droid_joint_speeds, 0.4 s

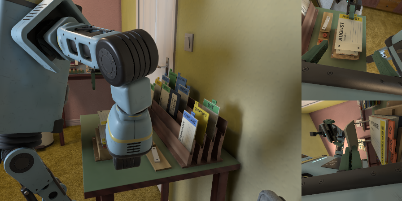R joints 55 93 -119 115 27 69 -90, 176 -307 136, 43 90 7, 3 6 -100, 3. L joints 88 13 -85 112 -84 54 -29, 256 -144 225, -38 -64 -67, -86 51 0, 110. Torso joints 486. Base. Camera -246 -952 470, 64 70 -31, 74 -67 2

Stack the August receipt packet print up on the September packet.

[-0.03, -0.07, -0.02, -0.08, 0.03, 0.04, -0.04, 1.00, 0.00, 0.00, 0.00, 0.00, 0.00, 0.00, 0.00, 0.00, 0.000, 0.000, 0.000, 0.000]
